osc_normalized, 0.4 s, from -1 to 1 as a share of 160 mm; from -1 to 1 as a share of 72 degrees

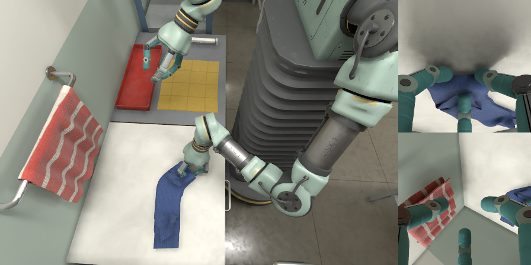R 507 79 1100, 58 34 -74, -77 54 -34, 47, tips 0 -31 147, 27 16 147, -27 16 147. L 414 272 799, 26 22 -94, -92 36 -17, 34, tips 0 23 146, 22 -13 146, -23 -13 146. Base. Camera 371 530 1556, 1 -48 -88, -100 -1 -1

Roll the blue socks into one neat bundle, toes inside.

[0.000, 0.000, 0.000, 0.000, 0.000, 0.000, 0.35, 0.000, 0.000, 0.000, 0.000, 0.000, 0.000, 0.000, 0.000, 0.000, 0.017, 0.016, -0.008, -0.001, 0.001, -0.001, 0.69, 0.000, -0.038, -0.002, -0.027, 0.017, -0.002, 0.028, 0.016, -0.001, 0.000, 0.000, 0.000]
